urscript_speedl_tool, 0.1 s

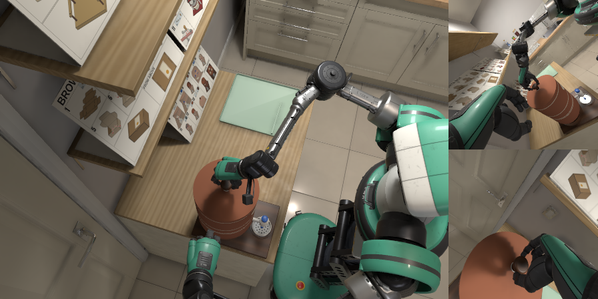R 2 1164 439, 1 100 1, -96 1 28, 21, tips 16 22 124, 16 71 125, 7 45 63, -10 43 56, -22 42 51. L -46 1037 206, -11 95 29, -24 26 -93, 24, tips 15 -27 124, 23 -67 125, 6 -66 125, -10 -40 66, -22 -40 59. Base. Camera 1556, 0 90 43, 100 0 0

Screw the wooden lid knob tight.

speedl(in_tool([0.003, -0.001, 0.004, -0.01, -0.04, -1.87]), a=5) # right
rq_move(191) # right
set_thumb([-0.002, -0.021, 0.000]) # right
set_index([0.000, 0.023, 0.001]) # right
set_middle([0.000, 0.000, 0.000]) # right
set_ring([0.000, 0.000, 0.000]) # right
set_little([0.000, 0.000, 0.000]) # right
speedl(in_tool([0.000, 0.000, 0.000, 0.00, 0.00, 0.00]), a=5) # left
rq_move(192) # left
set_thumb([0.000, 0.000, 0.000]) # left
set_index([0.000, 0.000, 0.000]) # left
set_middle([0.000, 0.000, 0.000]) # left
set_ring([0.000, 0.000, 0.000]) # left
set_little([0.000, 0.000, 0.000]) # left
set_base([0.000, 0.000, 0.00])
